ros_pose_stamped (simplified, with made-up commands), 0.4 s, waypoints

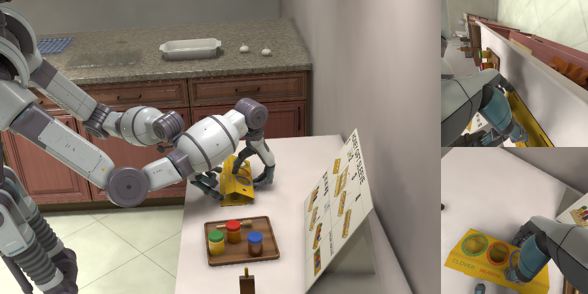R 743 -180 905, -49 26 -83, 79 -28 -55, 61, tips 21 15 153, 30 96 155, 5 97 154. L 643 -171 896, 76 1 -65, 21 94 26, 72, tips 21 4 153, 22 -122 155, 9 -54 92. Camera 331 -1685 1815, 19 87 -45, 97 -25 -7
right_pose: {position: {x: 0.7429, y: -0.1797, z: 0.9049}, orientation: {x: -0.787, y: -0.545, z: 0.134, w: 0.256}}
right_gripper: {position: 0.0610}
right_thumb: {thumb_x: 0.0212, thumb_y: 0.0149, thumb_z: 0.1529}
right_index: {index_x: 0.0296, index_y: 0.0960, index_z: 0.1548}
right_middle: {middle_x: 0.0054, middle_y: 0.0965, middle_z: 0.1540}
left_pose: {position: {x: 0.6426, y: -0.1706, z: 0.8962}, orientation: {x: 0.151, y: 0.894, z: 0.075, w: 0.414}}
left_gripper: {position: 0.0715}
left_thumb: {thumb_x: 0.0214, thumb_y: 0.0041, thumb_z: 0.1534}
left_index: {index_x: 0.0222, index_y: -0.1218, index_z: 0.1547}
left_middle: {middle_x: 0.0090, middle_y: -0.0539, middle_z: 0.0925}

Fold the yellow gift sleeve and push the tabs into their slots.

right_pose: {position: {x: 0.7458, y: -0.1756, z: 0.9034}, orientation: {x: -0.760, y: -0.580, z: 0.145, w: 0.255}}
right_gripper: {position: 0.0568}
right_thumb: {thumb_x: 0.0215, thumb_y: 0.0196, thumb_z: 0.1534}
right_index: {index_x: 0.0296, index_y: 0.0963, index_z: 0.1548}
right_middle: {middle_x: 0.0054, middle_y: 0.0966, middle_z: 0.1540}
left_pose: {position: {x: 0.6458, y: -0.1630, z: 0.8699}, orientation: {x: 0.114, y: 0.906, z: -0.012, w: 0.408}}
left_gripper: {position: 0.0730}
left_thumb: {thumb_x: 0.0218, thumb_y: 0.0036, thumb_z: 0.1534}
left_index: {index_x: 0.0274, index_y: -0.1245, index_z: 0.1538}
left_middle: {middle_x: 0.0090, middle_y: -0.0540, middle_z: 0.0921}
